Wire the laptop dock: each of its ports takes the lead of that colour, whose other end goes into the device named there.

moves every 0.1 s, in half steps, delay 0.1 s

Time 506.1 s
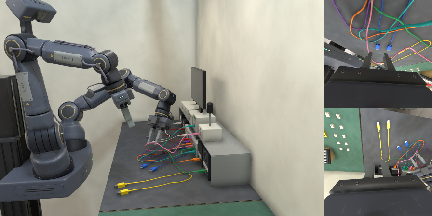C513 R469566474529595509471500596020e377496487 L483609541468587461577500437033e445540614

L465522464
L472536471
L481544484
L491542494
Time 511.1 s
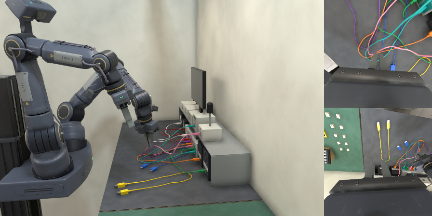C513 R469566474529595509471500596020e377496487 L480613547513598517578500437006e433520595

L488504472472500520500
L486504473471500521500
L486506473472500522500
L486508473473500521500
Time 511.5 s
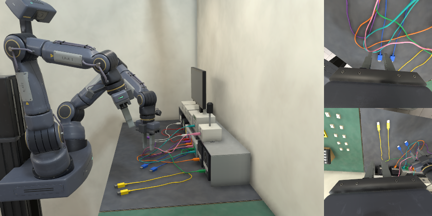C513 R469566474529595509471500596020e377496487 L478614540496600495578500437033e437525601

L488508472473500521500
L489508474473500521500
L490510475473500521500
L489514478477500519500
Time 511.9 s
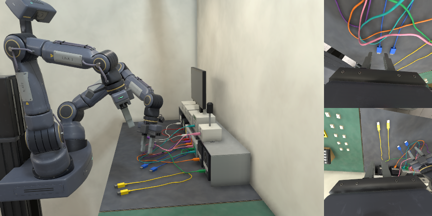C513 R469566474529595509471500596020e377496487 L475616534481595476578500437033e442533606

L491516484480500517500
L495518489485500510500
L498516497490500507500
L499510498
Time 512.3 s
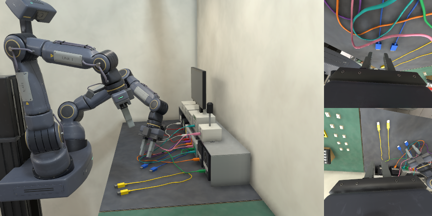C513 R469566474529595509471500596020e377496487 L474620531470588463578500437033e446541610

hold
hold
hold
L497510502
L496520501
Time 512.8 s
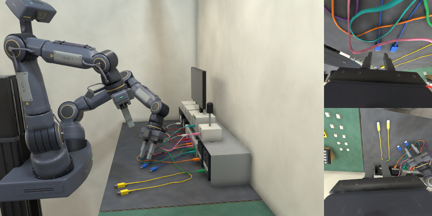C513 R469566474529595509471500596020e377496487 L474621530468587461578500437033e447542610

L496528501
L498528501
L498528501
L498524501
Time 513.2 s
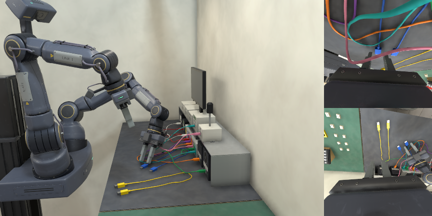C513 R469566474529595509471500596020e377496487 L474626530468587461578500437033e448545610

L498516501
L498510501
hold
hold
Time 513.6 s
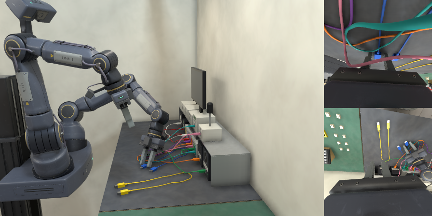C513 R469566474529595509471500596020e377496487 L474631530468587461578500437033e449547610

L497500500500500500467
hold
hold
hold
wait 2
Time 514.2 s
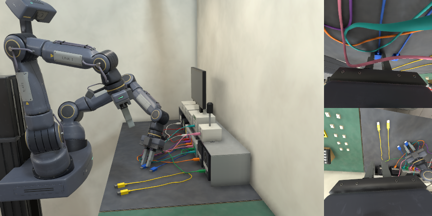C513 R469566474529595509471500596020e377496487 L474631530469587461578500437019e449547610

hold
hold
L491478501
L485452503
L477422509
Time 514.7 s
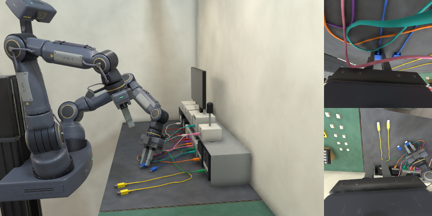C513 R469566474529595509471500596020e377496487 L473628530468587461578500437019e449546610

L469408515
L462408519
L463416524500498500500e459454532
L481440533498492501500
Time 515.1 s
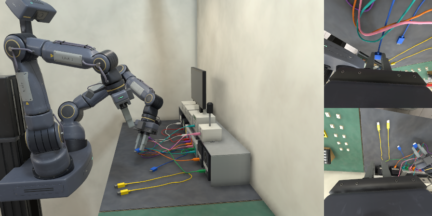C513 R469566474529595509471500596020e377496487 L468612533469587461578500437019e441535615

L507468544500484503500
L530484560500470500500
L543494568500456500500
L548498571500446500500
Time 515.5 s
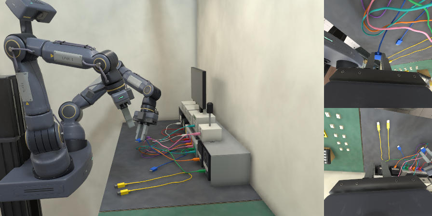C513 R469566474529595509471500596020e377496487 L469603543475587456587500451019e434529623

L547500567500444500500
L548500564500442500500
L547502563500440500500
L545502561499440498500
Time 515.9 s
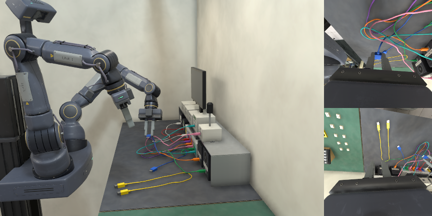C513 R469566474529595509471500596020e377496487 L480604557494586450599501490019e426525630

L543502558500442497500
L543502558502442499500
L544502559500440500500
L542502559500440500500
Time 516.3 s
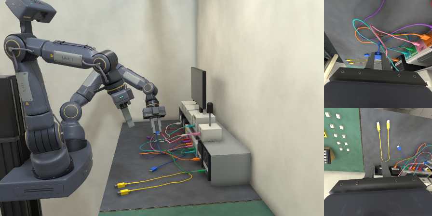C513 R469566474529595509471500596020e377496487 L488604568514586451596500527019e419520633

L543504560500440500500
L543506560500440497500
L544508562500440497500
L542508563502440499500
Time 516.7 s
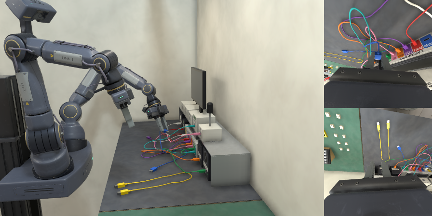C513 R469566474529595509471500596020e377496487 L499606582536586463572500569019e415517630

L542512563500442500500
L542516563500442500500
L543522565500442500500
L546530565502442499500
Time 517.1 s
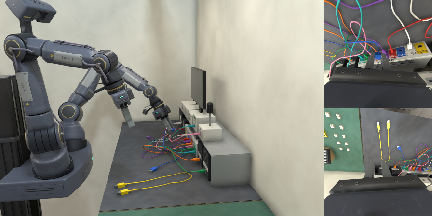C513 R469566474529595509471500596020e377496487 L507609594546586478543500590019e417514624

L544538562502444499500
L538546554502450499500
L534552545502458499500
L524550527502474499500
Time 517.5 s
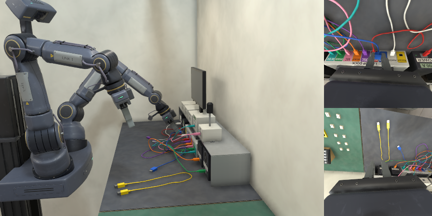C513 R469566474529595509471500596020e377496487 L517618608551586500501500600019e425516612

L515544514
L506528505
L502508503
L500500500
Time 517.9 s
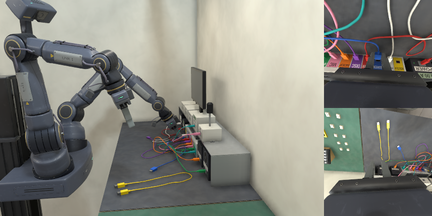C513 R469566474529595509471500596020e377496487 L520626610551586505493499600019e433522607

L500498500
L500498500
L500498500
hold
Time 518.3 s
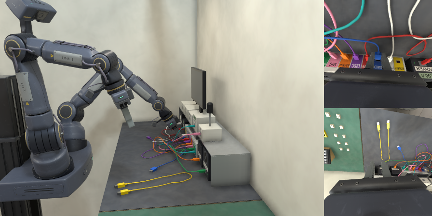C513 R469566474529595509471500596020e377496487 L521626611551586505493499600019e433522608

hold
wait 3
L503498505497500507500
L507500507495498513500
L512500506496498512500
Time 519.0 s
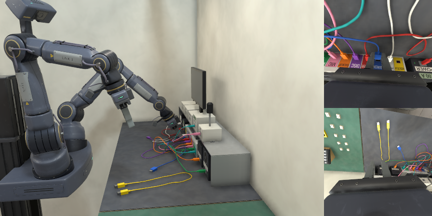C513 R469566474529595509471500596020e377496487 L521626611550587504493499600019e433523609

L512500504
L514498502
L514498502
L518498502
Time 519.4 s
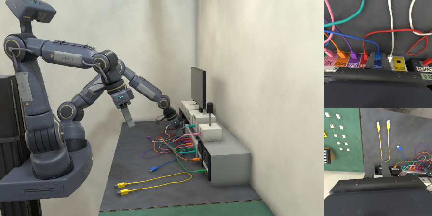C513 R469566474529595509471500596020e377496487 L523626612544590503492501600019e435525610

L520500501
L526500502
L528500502
L528500502
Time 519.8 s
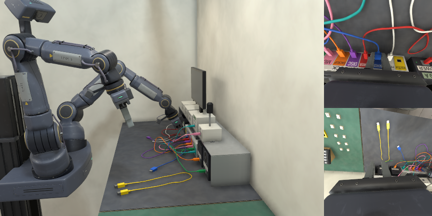C513 R468566474530595509471500596020e377496487 L525626612543590503492500600019e437527611

hold
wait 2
L508500501
L497500500
hold
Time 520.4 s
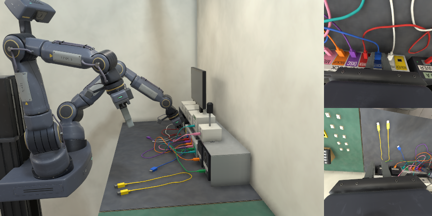C513 R469566474530595509471500596020e377496487 L526626612543590503492500600019e437527611

L496498498
hold
hold
hold
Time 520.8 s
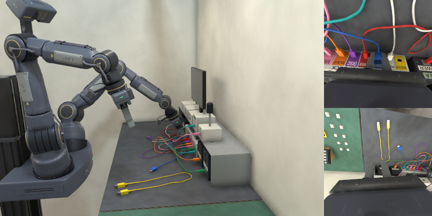C513 R469566474529595509471500596020e377496487 L526626612545589503492500600019e436526610

hold
L497498500500502500510
L497498500500502500509
L496498498500500500500
hold
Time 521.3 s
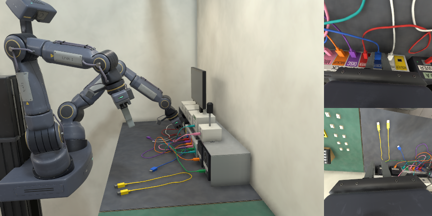C513 R469566474529595509471500596020e377496487 L526626612545589503492500600019e436526611

hold
hold
L493488500
L486468498
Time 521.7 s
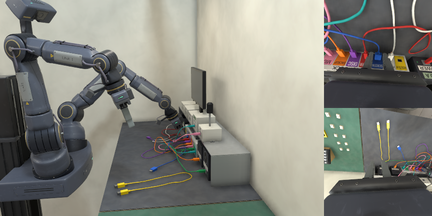C513 R469566474529595509471500596020e377496487 L525626612545589503492500600028e436526610

L468446486500508500500
L446436472500520500500
L427440456499532498500
L416456444499542498500
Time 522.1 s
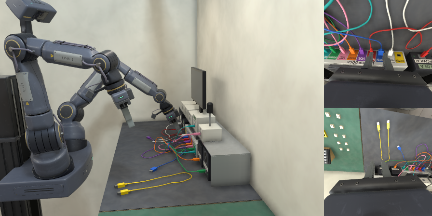C513 R469566474529595509471500596020e377496487 L517615608545589499501500600028e428519612

L413472436500548500500
L415484432500550500500
L426490430499552498505
L431492426499554498500
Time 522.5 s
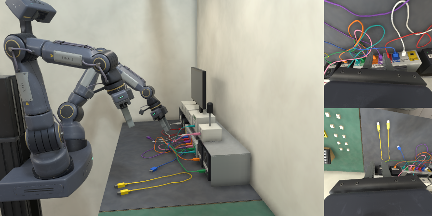C513 R469566474529595509471500596020e377496487 L500610594543589484535500594028e415511618

L442492426500554500500
L453492423500554500500
L462492422498554501500
L471494425497554500500
